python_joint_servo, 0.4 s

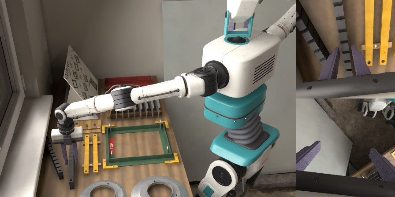R joints 25 121 6 125 -47 98 -147, 256 -358 411, 0 0 -100, 0 100 0, 128. L joints 82 56 -116 44 -68 64 -54, 489 584 39, 0 1 -100, -61 -79 0, 31. Torso joints 375. Base. Camera -627 1291 1135, 58 -63 -52, -74 -67 -1
right.servo_j([0.435, 2.110, 0.106, 2.181, -0.828, 1.714, -2.567])
right.gripper.move(0.128)
left.servo_j([1.425, 0.983, -2.032, 0.773, -1.194, 1.117, -0.939])
left.gripper.move(0.031)
torso.move(0.375)
base.move(0.000, 0.000, 0.000)

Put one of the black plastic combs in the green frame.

left.gripper.move(0.000)
